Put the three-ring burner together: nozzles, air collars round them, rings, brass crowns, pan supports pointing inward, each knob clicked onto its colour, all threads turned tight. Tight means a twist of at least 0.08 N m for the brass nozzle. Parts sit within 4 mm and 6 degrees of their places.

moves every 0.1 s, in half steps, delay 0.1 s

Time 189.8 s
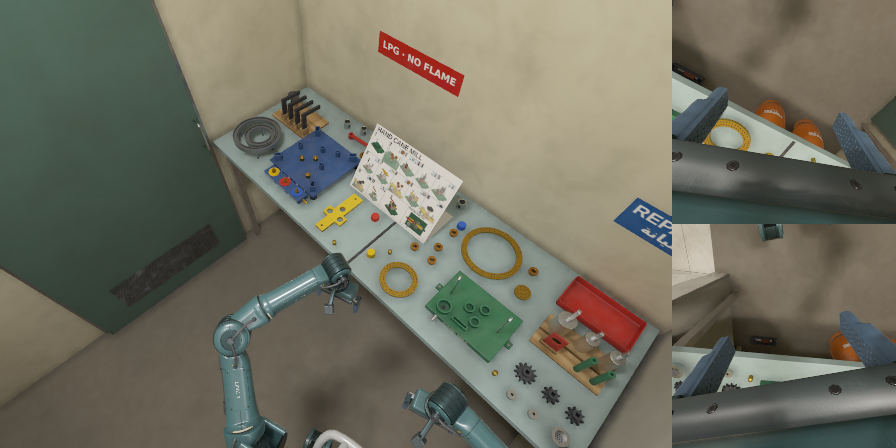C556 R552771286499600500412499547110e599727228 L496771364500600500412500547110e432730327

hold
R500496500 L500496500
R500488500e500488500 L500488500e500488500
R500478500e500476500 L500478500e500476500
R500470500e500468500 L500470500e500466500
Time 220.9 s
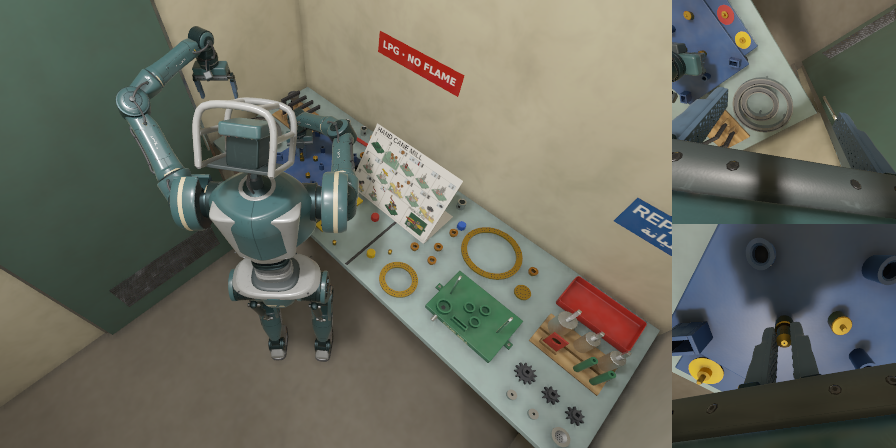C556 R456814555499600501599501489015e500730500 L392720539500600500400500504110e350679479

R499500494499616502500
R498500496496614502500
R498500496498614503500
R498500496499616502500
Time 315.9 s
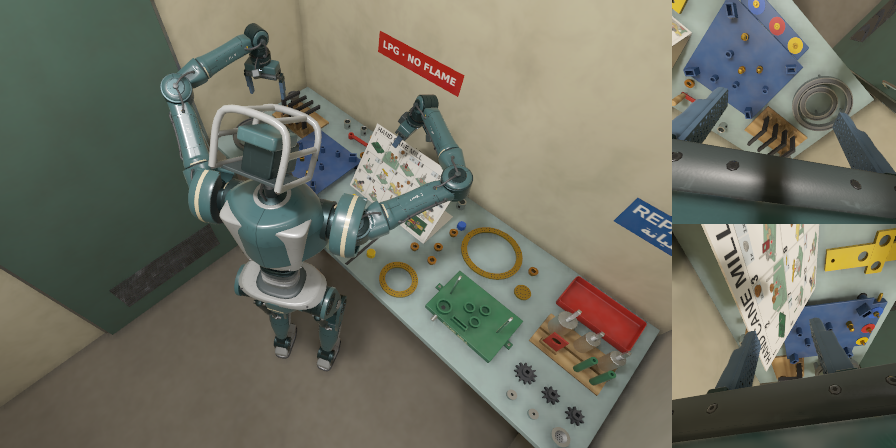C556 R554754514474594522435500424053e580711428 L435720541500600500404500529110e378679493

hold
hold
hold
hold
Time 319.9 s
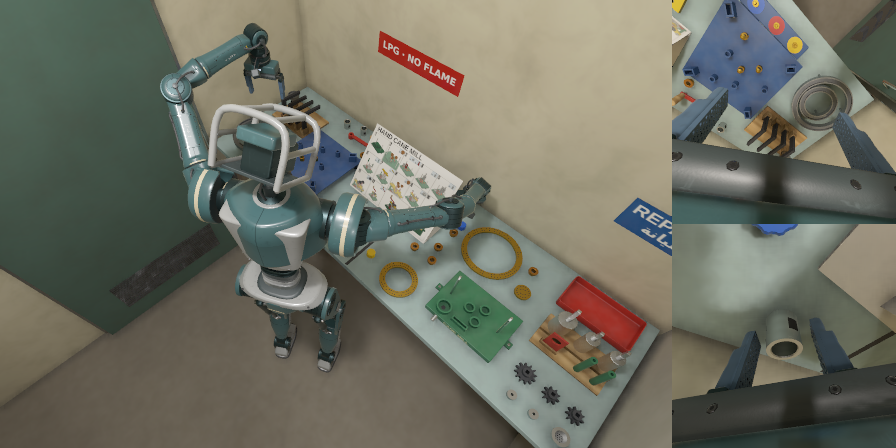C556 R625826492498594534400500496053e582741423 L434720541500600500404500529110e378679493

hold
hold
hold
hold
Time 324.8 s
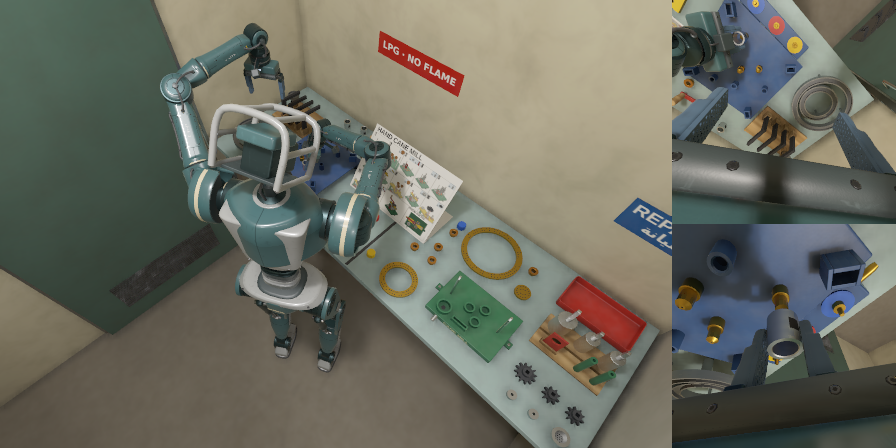C556 R463803529465594498504500400032e530733476 L434720541500600500404500529110e378679493

R501520498
R501528498
R502530501
R500530500
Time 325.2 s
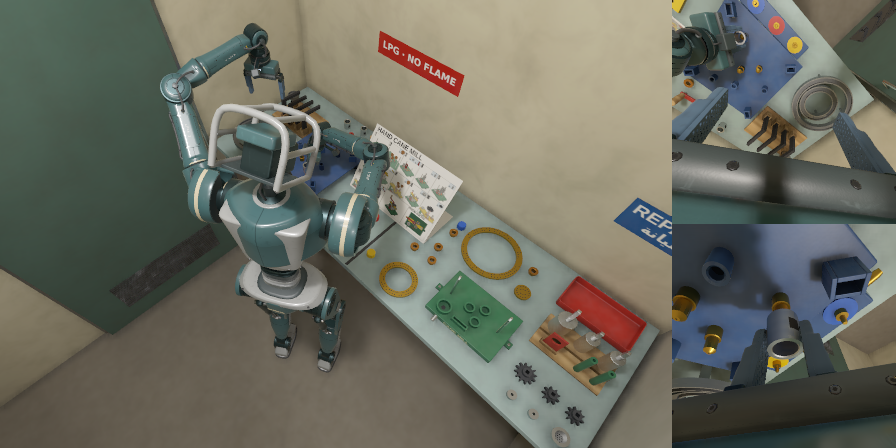C556 R463808529466594498505499400032e529736476 L434720541500600500404500529110e378679493

R500530500
R500526500
R500522500
R500518500
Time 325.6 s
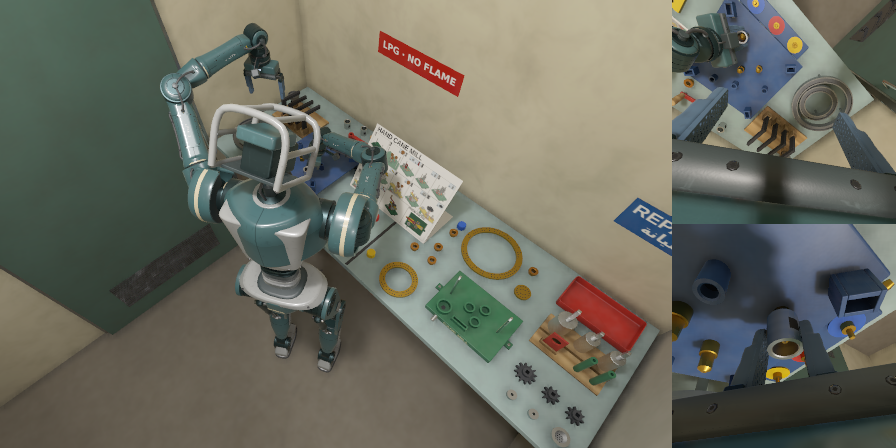C556 R463814529466594498505499400032e527740475 L434720541500600500404500529110e378679493

R500514500
R500508500
hold
hold
R500502500501500498514 L482536511504484498460
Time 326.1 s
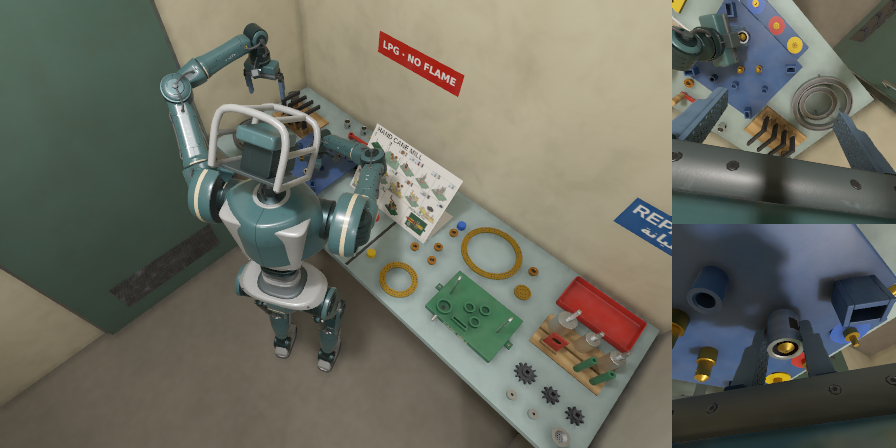C556 R463816529465594498505499400032e527741475 L434720541500600500404500529110e378679493

R500496500 L463574522508466499460
R500462500 L450598530511456498460
R507426498 L446606532514452498460e446544504
R534410485500500497500 L444608530514450501463e447558510
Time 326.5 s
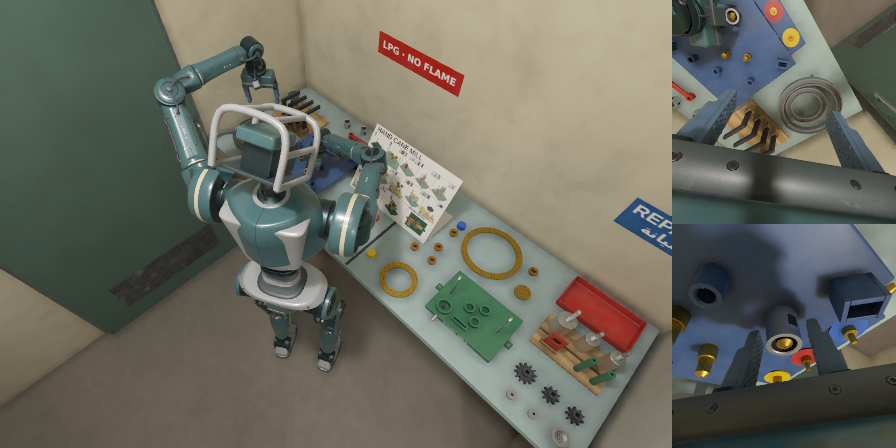C556 R463810529466594498505500400046e530736475 L426737547500600506400500503085e367687494

R560412470499500494500 L443610532514448501500e457558510
R584428459500500493500 L445610533515448504500e467558510
R600444451500500490500 L443608532514450505500e476560512
R607452448500500490500 L443604529514452505500e482558511
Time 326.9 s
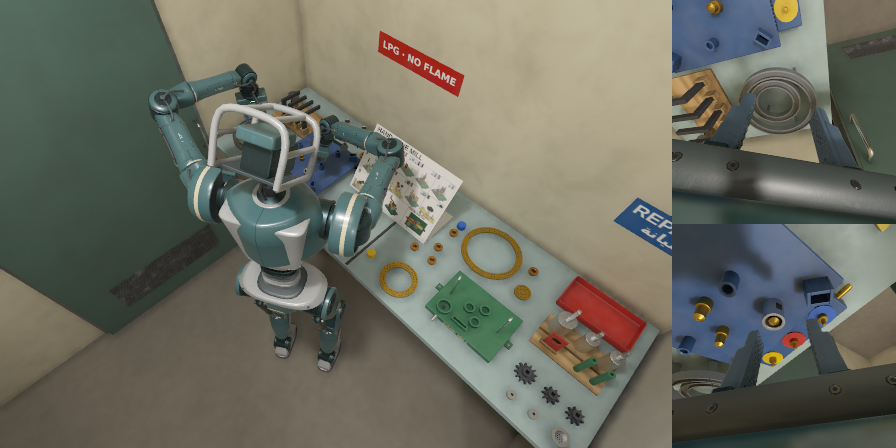C556 R478793522471596499504501400046e548723468 L413762554493598516407500464052e360700497

R607454448497498490500 L445598526511454506500e490552513
R607452448497498490500 L456580522509462504500e499538512
R609452450498500489500 L467560517506470505500e500538510
R607454448500500490500 L481532508505484504500
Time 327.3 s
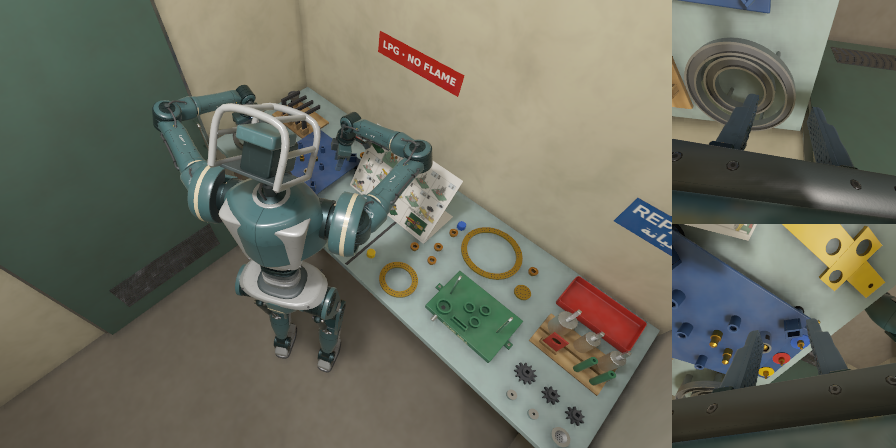C556 R501782511478597499505500400046e565715454 L402782560483597520423500436052e359710499

R607452448500500490500
R607452448498500489500
R610452448498500489500
R607452448498500489500
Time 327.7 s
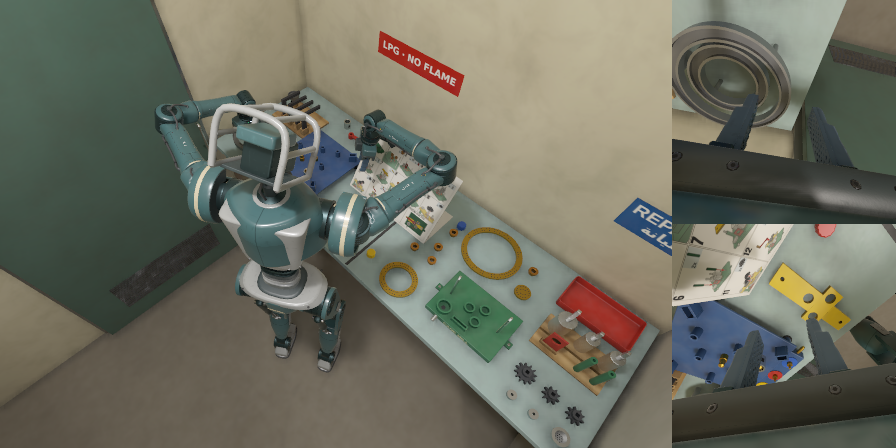C556 R525771500485599500504500400046e577711436 L401784560482596521426500433052e358711499

R607450448500500490500
R607452448500500490500e525492421 L500500500
R607452448498500489500
R603454450497500490500
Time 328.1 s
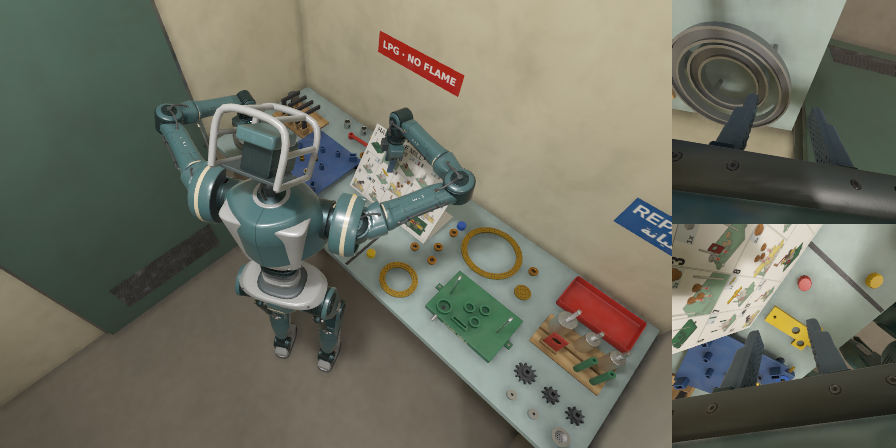C556 R549760488493600501504501400046e583710417 L401784560482596521426500433052e358711499

R595458454499500492500
R581464463499500492500
R563472470500500493500
R535484484
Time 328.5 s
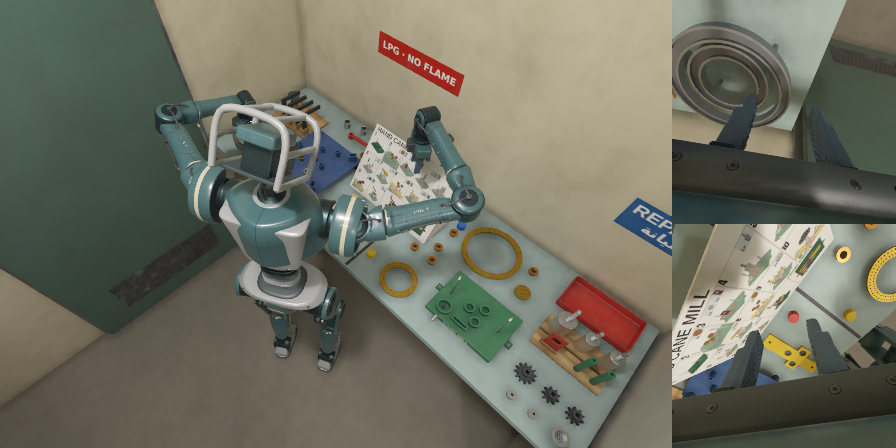C556 R568751479499600500504500400046e585712407 L401784560482596521426500433052e358711499

R511494496498500499500
hold
hold
hold
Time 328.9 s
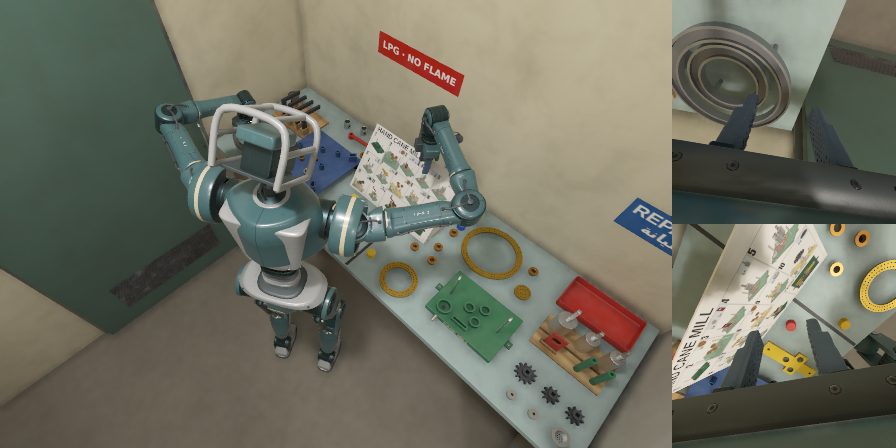C556 R571750478500600500504500400046e585712406 L401784561482596521426500433052e358711499

hold
B500501498
B500504493
B500508486
B501512478
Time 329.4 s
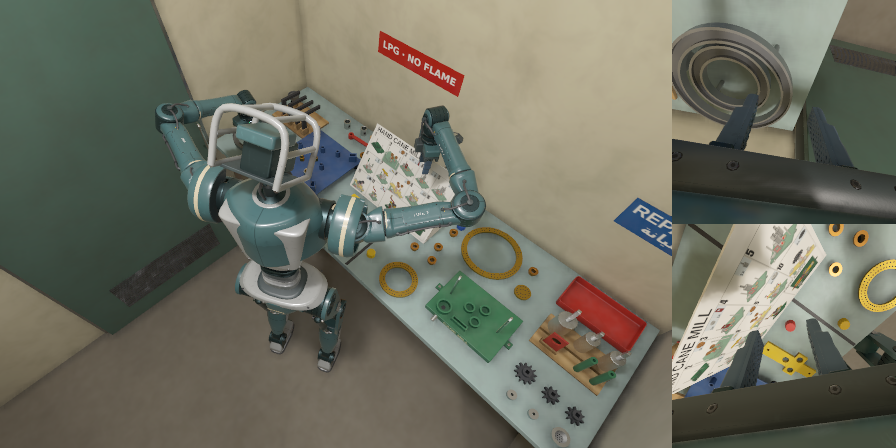C556 R571750477500600500503500400046e583712404 L402784562482596521425500434052e359711502

B501515470
B501519463
B502522457
B502525452
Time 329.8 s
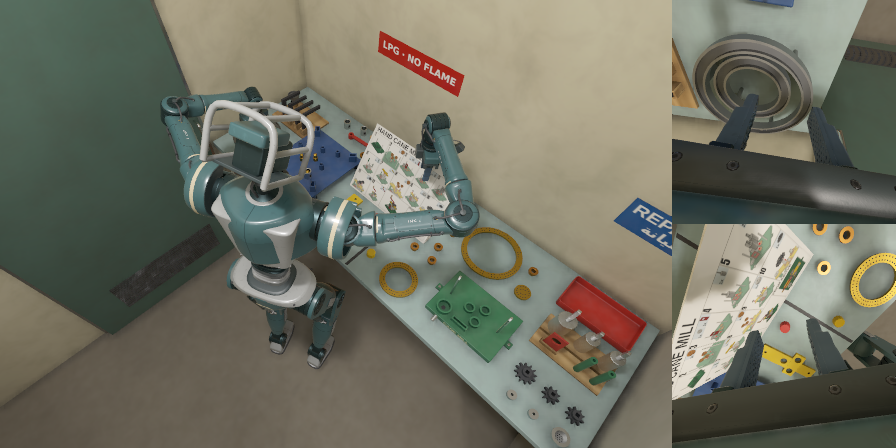C556 R570750467500600500493500400046e575712392 L411784568484596523419500442052e362711514

B502528446
B502531441
B503533436
R500500500 B503534433
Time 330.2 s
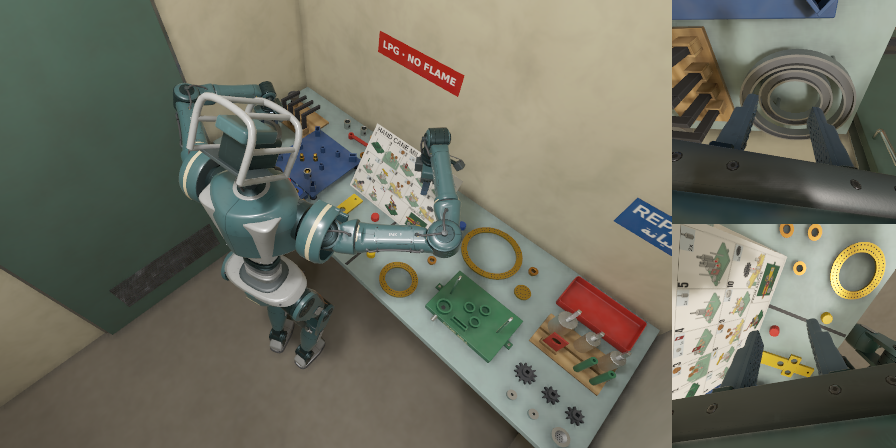C556 R567750450500600500476500403046e558712375 L427784578488596525410500456052e371711534

B503535431
B504536430
B504538428
B504538428
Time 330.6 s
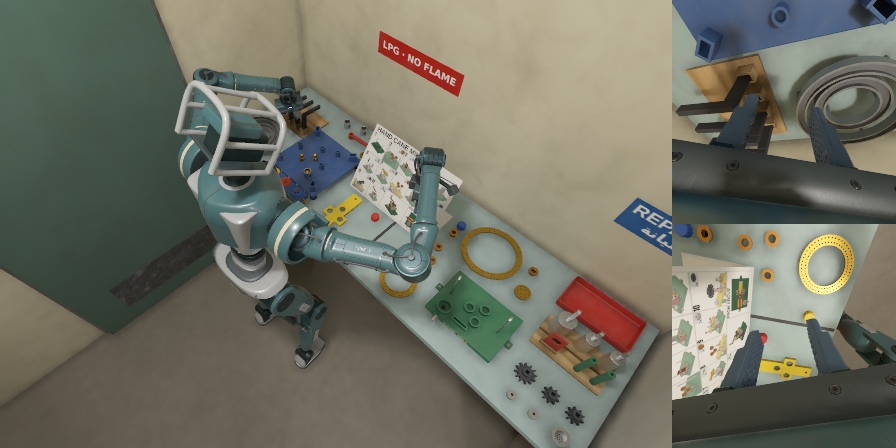C556 R559750431500600500455500411046e534712359 L450784585494596527403500477052e386711555

B503537428
B503535431
B503535432
B503534434
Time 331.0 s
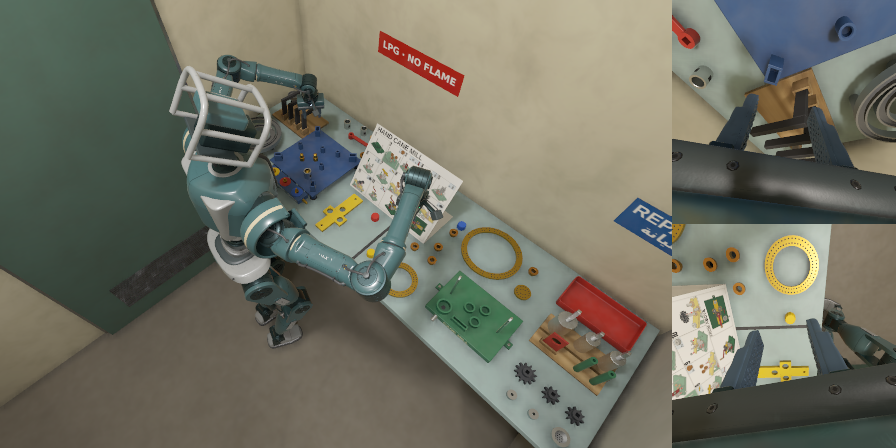C556 R547750413500600500437500423046e506712349 L475784588500596528400500499052e405711572

B503531439
B503529444
B502526449
B502523454
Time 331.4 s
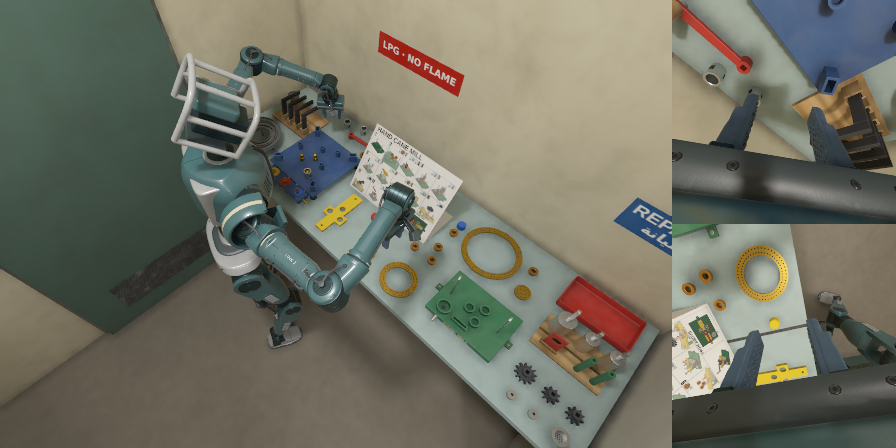C556 R534750401500600500423500436046e483712345 L496784586505596527402500517052e423711583

B501520461
B501517467
B501514474
B500510482
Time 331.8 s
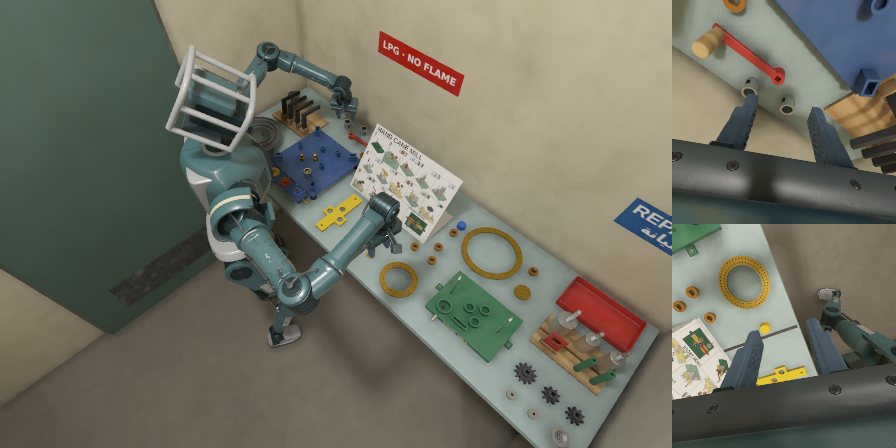C556 R525750394500600500416500445046e469712345 L508784582508596526404500529052e435711588

B500506489
hold
hold
hold
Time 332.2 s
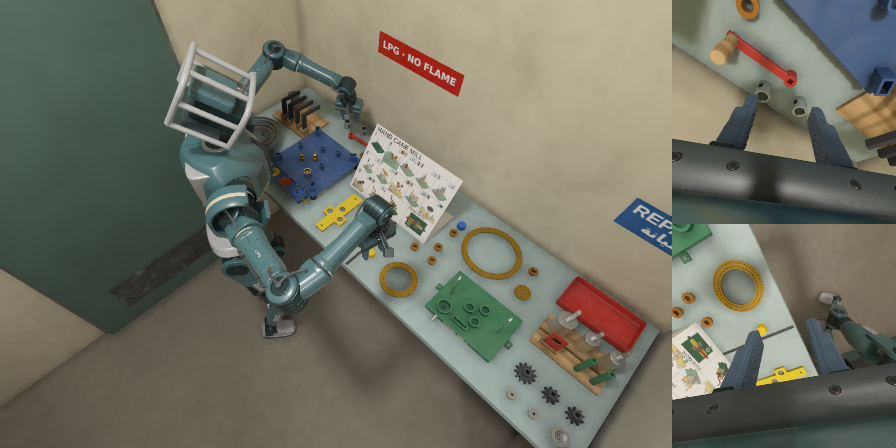C556 R522750393500600500415500448046e467712345 L511784581509596526405500532052e437711588

hold
L499504504
L497520523
L496538548
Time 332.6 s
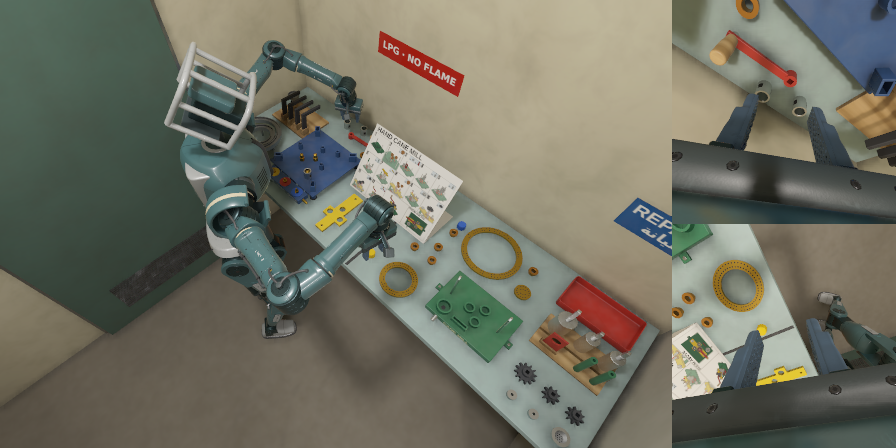C556 R522750393500600500415500447046e467712345 L511785582509596526405500532052e437712589

L494554568
L493564578
L493568582
L493566582
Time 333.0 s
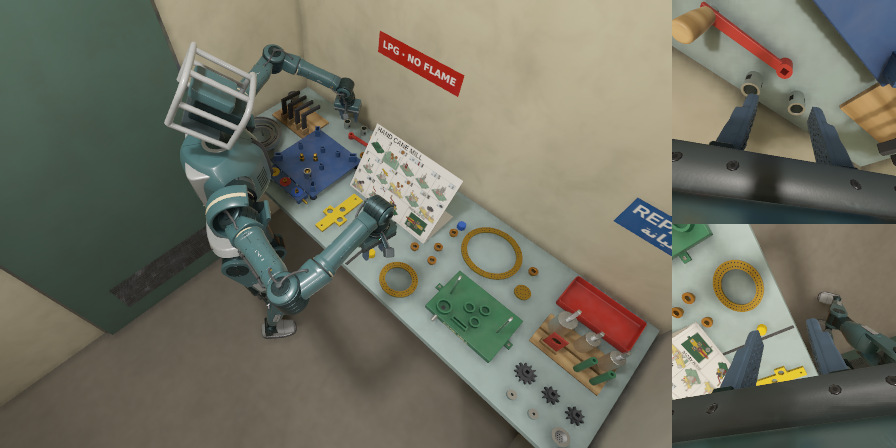C556 R522750393500600500415500447046e467712345 L510798598509596526405500531052e435719591

L493560575
L495554566502500501500
L496544555
L496534542
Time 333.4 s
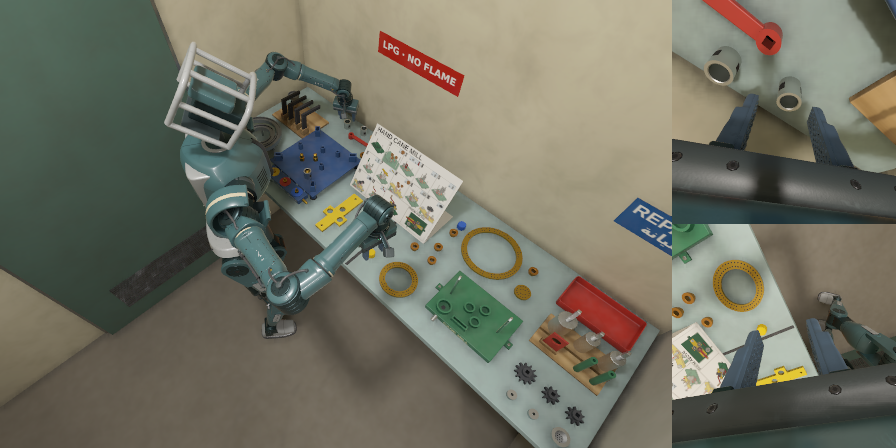C556 R522750393500600500415500447046e467712345 L509811614508596526405500531052e437727590

L497518523
hold
hold
hold
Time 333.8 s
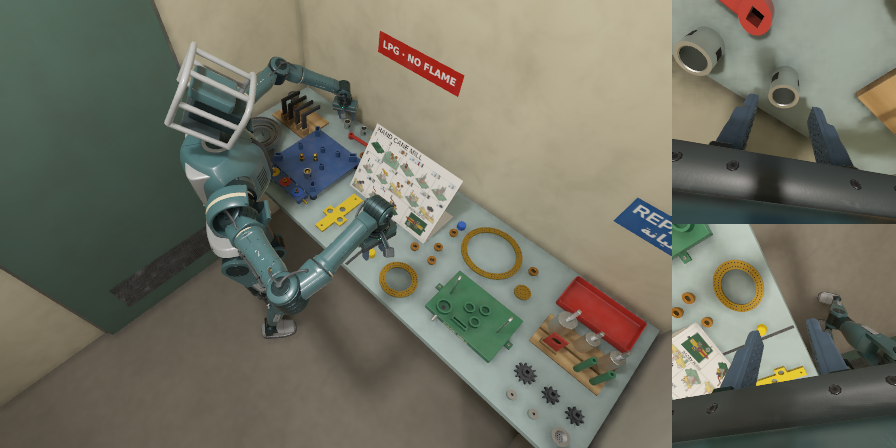C556 R522750393500600500415500447046e467712345 L509814618509596526405500531052e438729589

L501524498
L504546498
L503546500
L500532500
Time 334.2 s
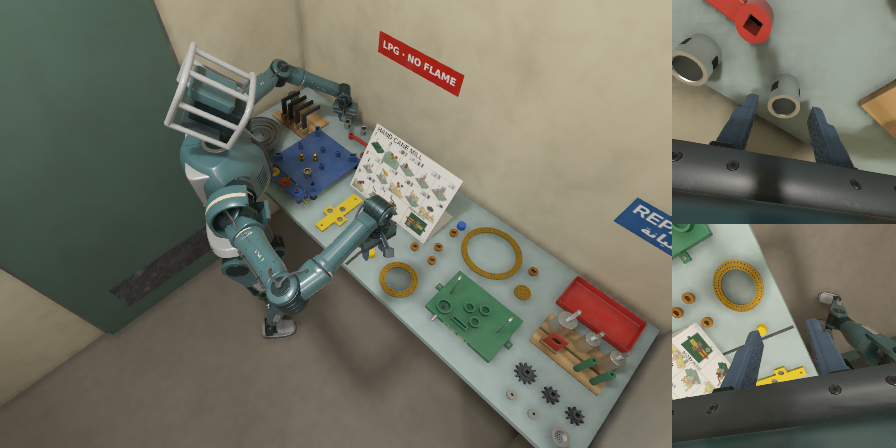C556 R522750393500600500415500447046e467712345 L509821618508596526405500531052e440733588

L498518499
hold
hold
hold
L500500500500500500476
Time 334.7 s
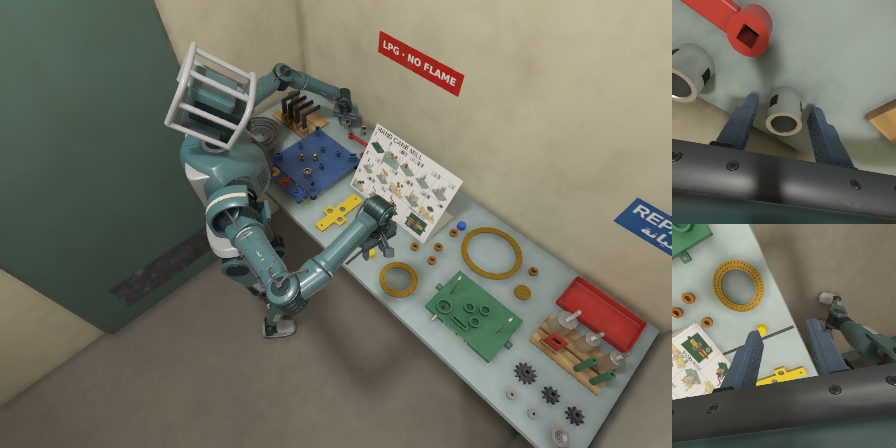C556 R522750393500600500415500447046e467712345 L509824618509596526405500531052e441734587

hold
hold
hold
hold
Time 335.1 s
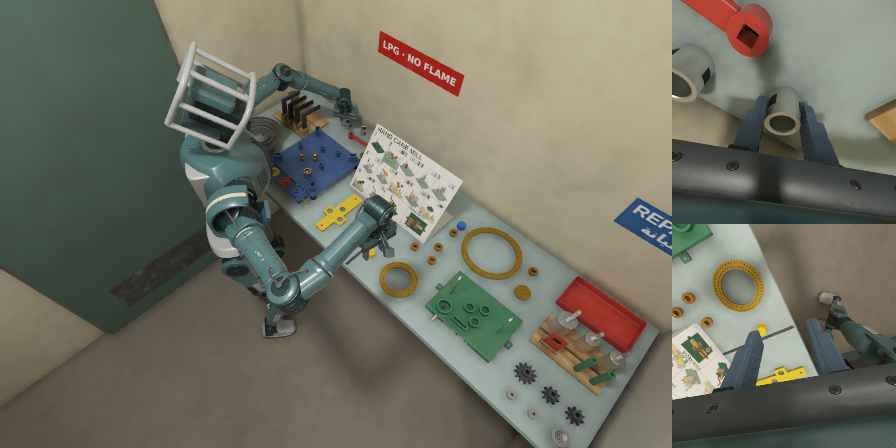C556 R522750393500600500415500447046e467712345 L509824618509596526405500531033e441734587

hold
L497484498
L495456494500496500500e486468512
L480438477500482500500
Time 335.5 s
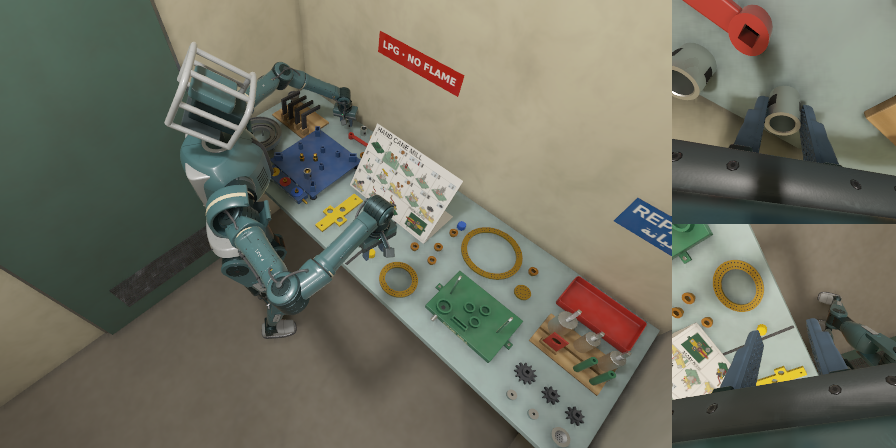C556 R522750393500600500415500447046e467712345 L509819617508596526405500530033e439731588

L456436446500462500500e452458526
L435446423500444500500
L427458414498436499500
L423468409498432499500
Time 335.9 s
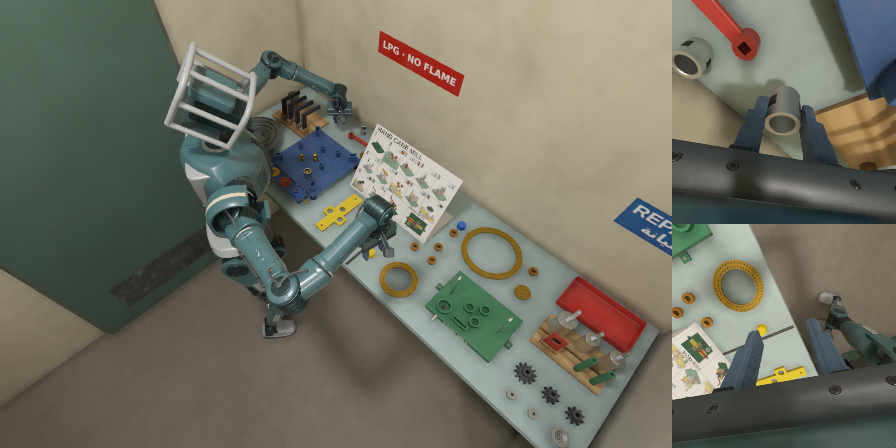C556 R522750393500600500415500447046e467712345 L496807602499596528400501493033e428723594

L421470405499432502500
L420470404499432502500
L420470404499430502500
L421470402497430500500e475490506
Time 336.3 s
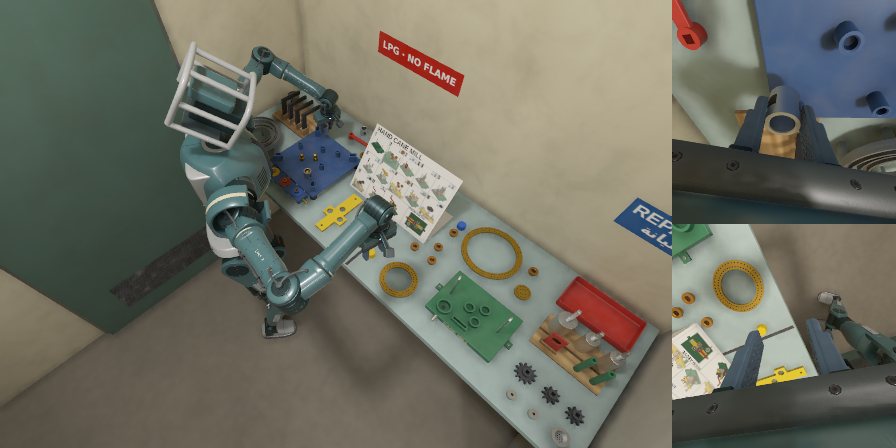C556 R522750393500600500415500447046e467712345 L478801581485596523417500444033e421721596

L424470402497432500500e478490506
L423474403499434502500e482496504
L428484410499436502500
L443506426499448502500
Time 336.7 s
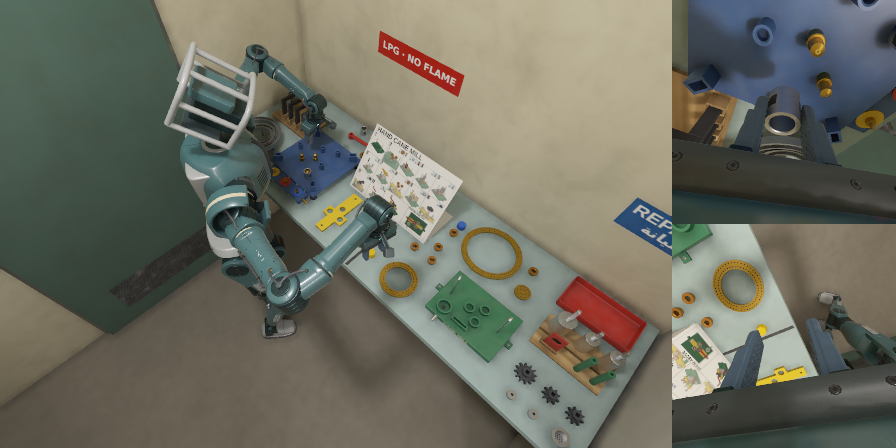C556 R522750393500600500415500447046e467712345 L461795561476596513454501411033e417720597

L465532453499468502500
L483538477499484502500
L493520492
hold
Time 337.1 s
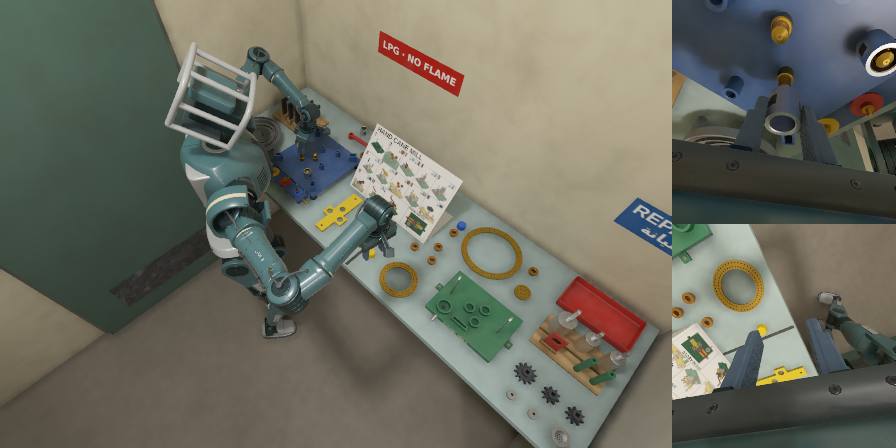C556 R522750393500600500415500447046e467712345 L456801554473596509468500405033e418722597

hold
L500508503
L501518506
L500526503
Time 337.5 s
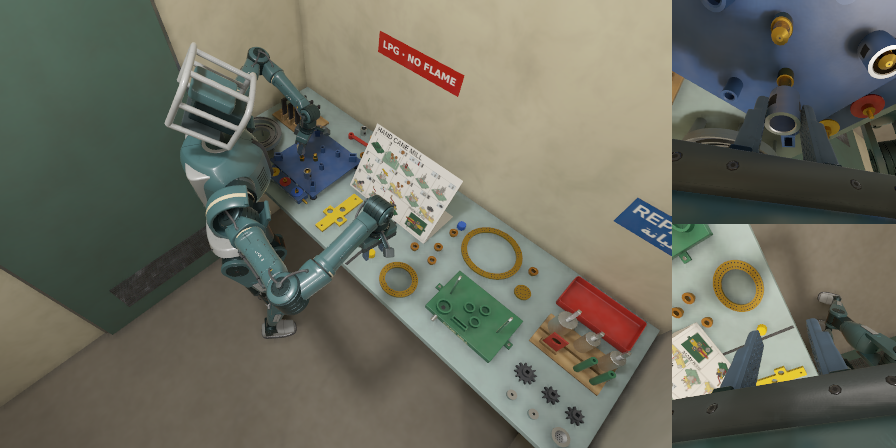C556 R522750393500600500415500447046e467712345 L456803555474596509468500405033e418723597

L500530500
L500530500
L500528500
L500526500
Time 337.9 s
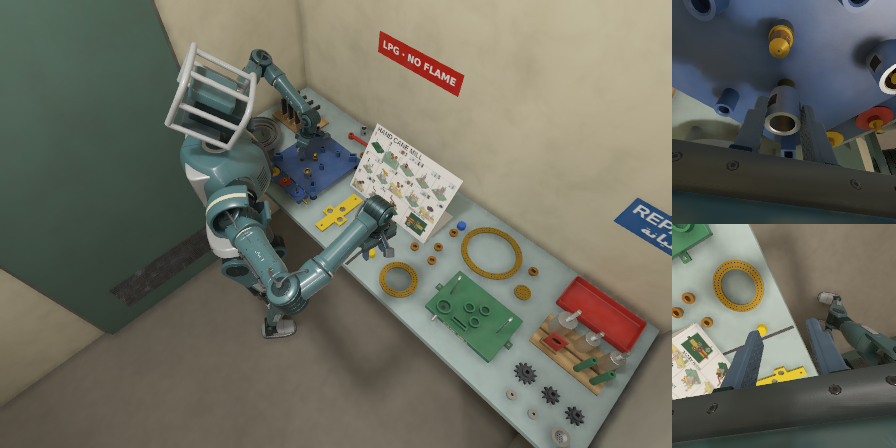C556 R522750393500600500415500447046e467712345 L456810555474596509468500405033e421725596

L500522500
L500518500
L500514500
hold
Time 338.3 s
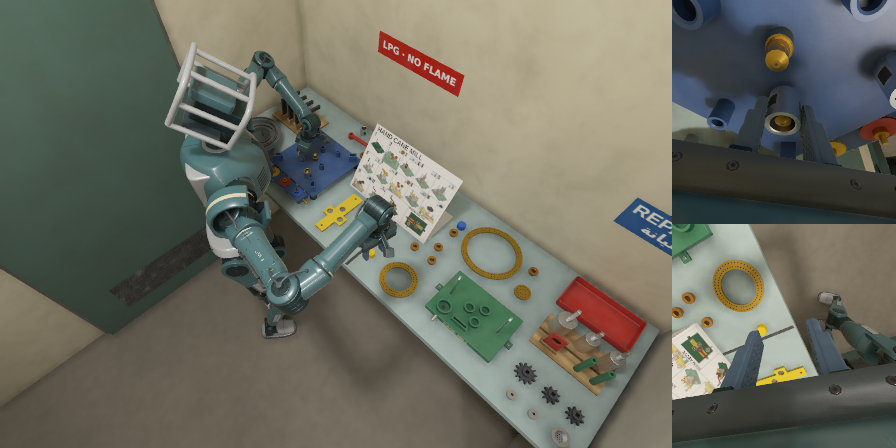C556 R522750393500600500415500447046e467712345 L456814555474596509468500405033e422727596

hold
L500500500500500500519
hold
hold
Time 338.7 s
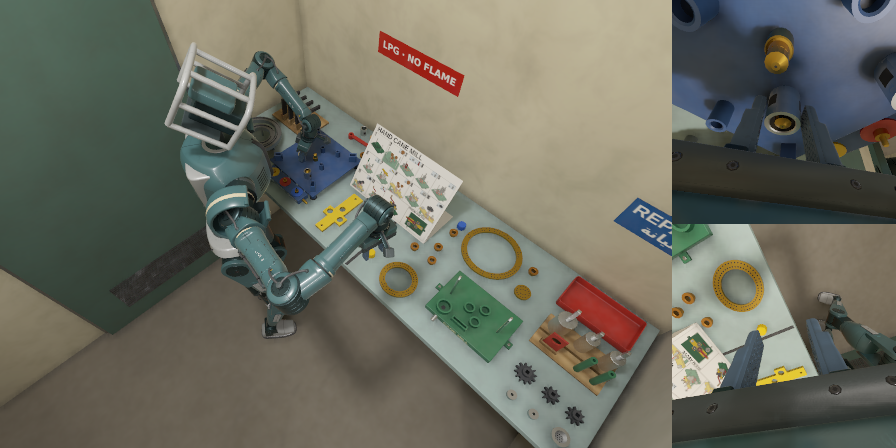C556 R522750393500600500415500447046e467712345 L456814555473596509468500405046e422727596

hold
L500494500
Re500498500 L502464501e490482503
L508432506500506500500e481470505
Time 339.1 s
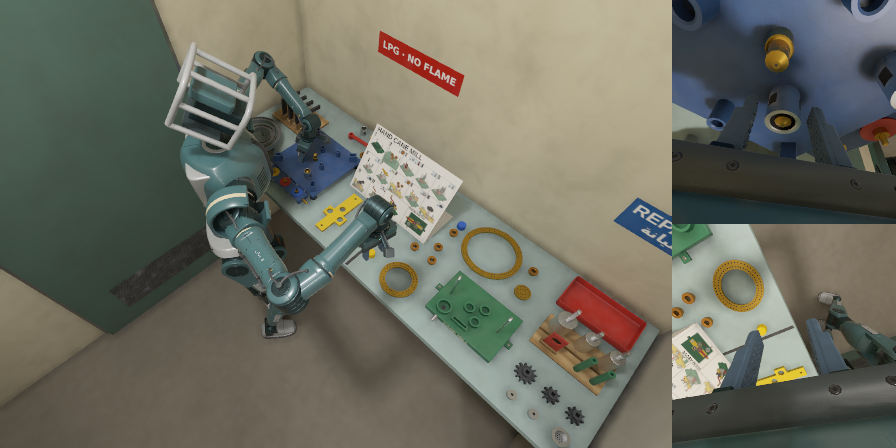C556 R522750393500600500415500447046e467712345 L456811555474596509468500405052e421725596

L537434528500528500500
L571456552500550503500
L592488567502564504500
L601510572503570502500
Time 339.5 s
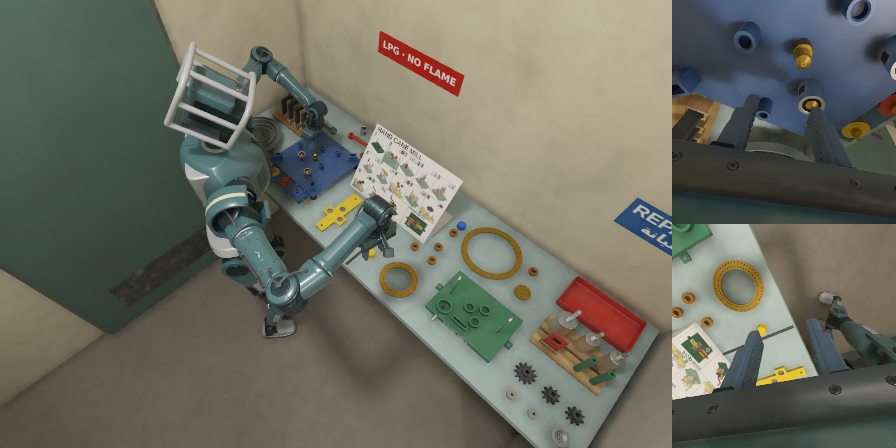C556 R522750393500600500415500447046e467712345 L470801565477596517439500421052e425721595

L601522575503572502500e553498480
L601524575503572502500e551500479
L604522574504572501500e547504478
L605522573503574500500
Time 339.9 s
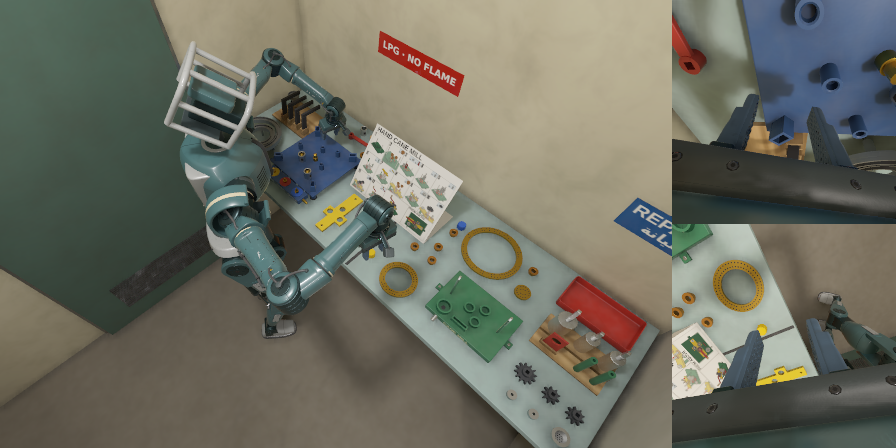C556 R522750393500600500415500447046e467712345 L493805581488595529407499464052e436721590

L607522571503574500500
L604524572504572498500
L599522568504570498500
L592520560504564498500
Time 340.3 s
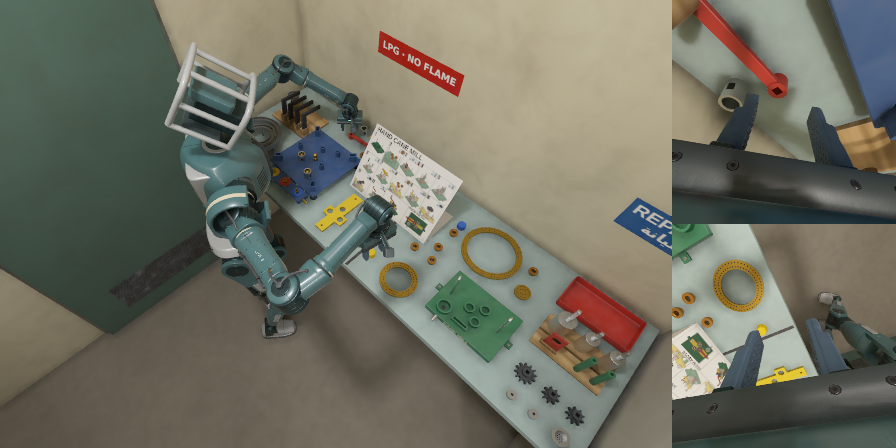C556 R522750393500600500415500447046e467712345 L516810596505595532402499518052e445726585

L577518551504554498500
L558514539503542500500
L531508521501524498500
L511504506
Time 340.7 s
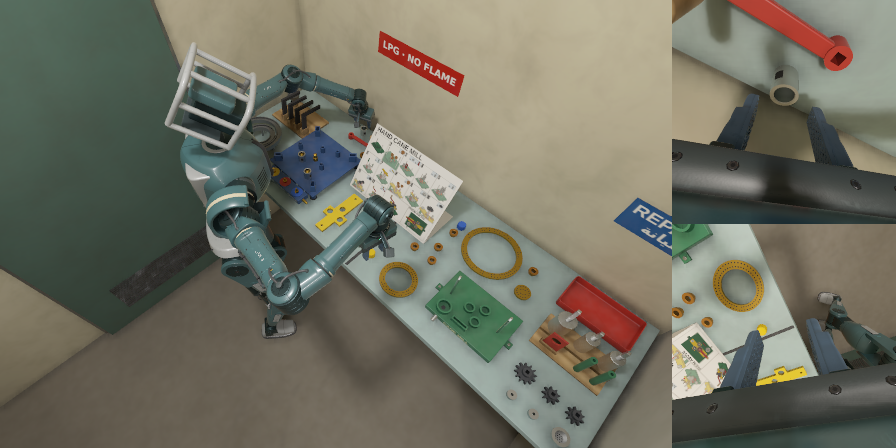C556 R522750393500600500415500447046e467712345 L529812605515594530412499548052e451732580

hold
hold
L499528502
L496552505
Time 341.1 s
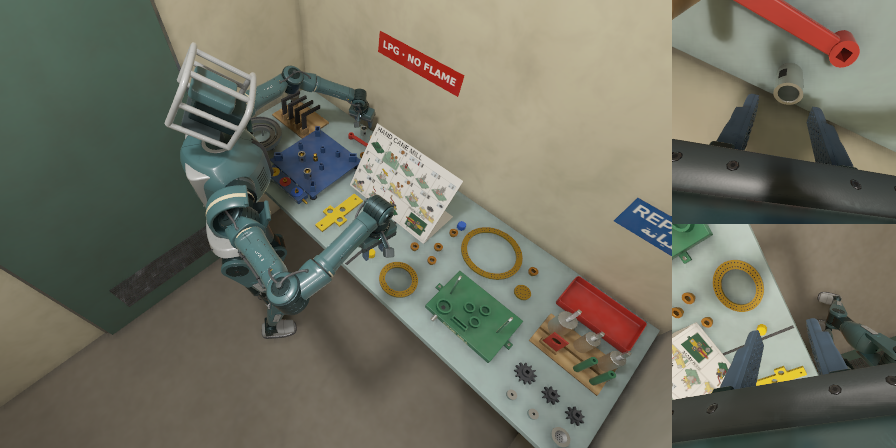C556 R522750393500600500415500447046e467712345 L529815605516594530412500548052e452734579

L498554503
L500538500
L500520497
L500506500
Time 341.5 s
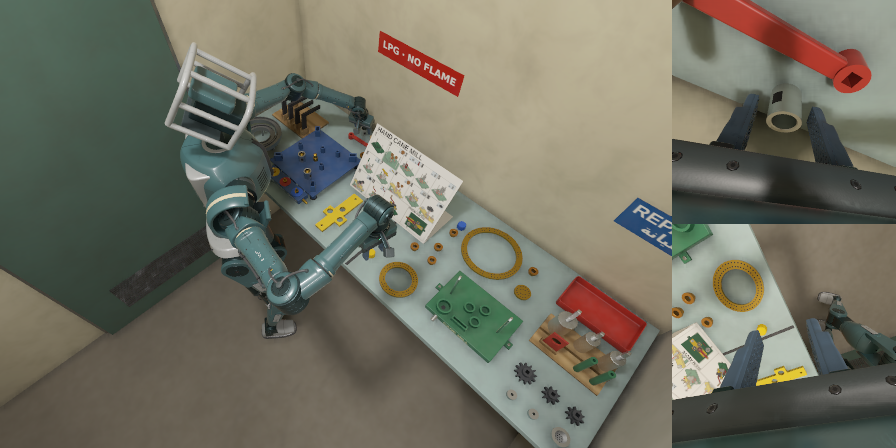C556 R522750393500600500415500447046e467712345 L529824605516594530412500548052e453739577

hold
hold
L500500500500500500477
hold
hold
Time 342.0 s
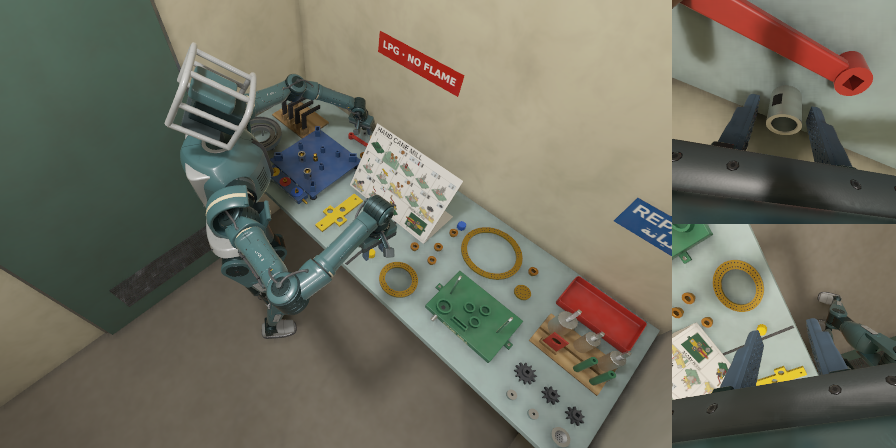C556 R522750393500600500415500447046e467712345 L529824605516594530412500548041e453739577

hold
hold
hold
L498496499
L497472498500498500500
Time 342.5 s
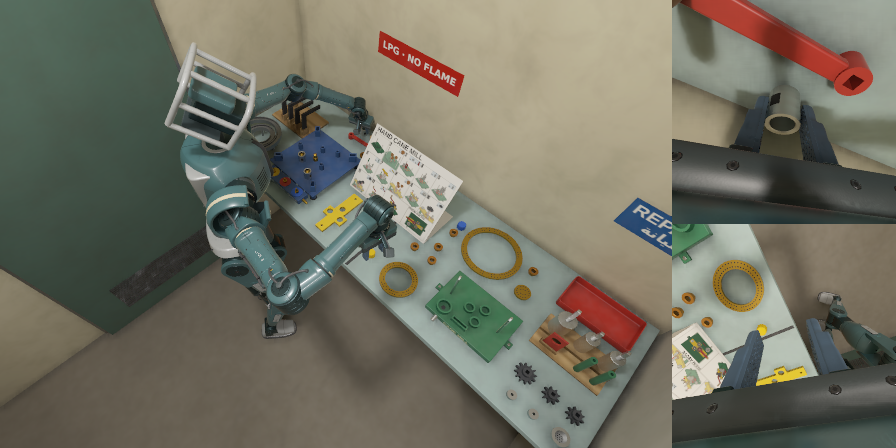C556 R522750393500600500415500447046e467712345 L529823605516594530412500548033e453739577

L489446492500494500500
L467434470500486500500
L443438446500476500500e457434540
L424450432500470500500e453442535
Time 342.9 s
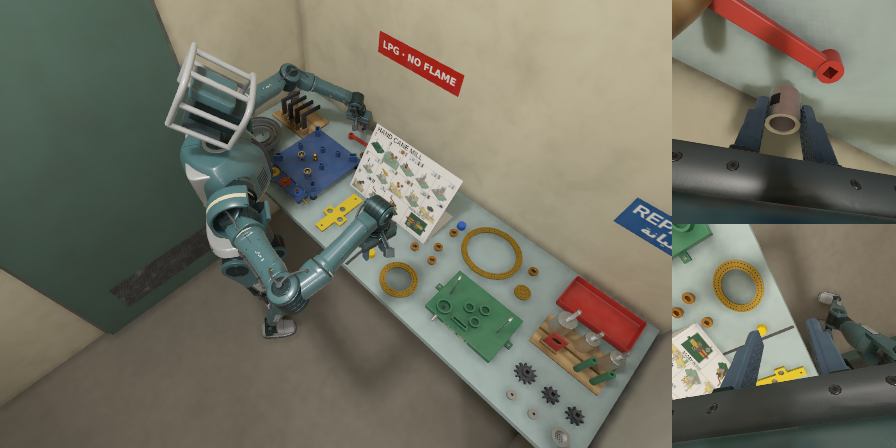C556 R522750393500600500415500447046e467712345 L522811599513594532408500538032e446727584

L416464426499468502500e453458529
L415470423497466500500e460468523
L414470422499464502500
L414470422499464502500
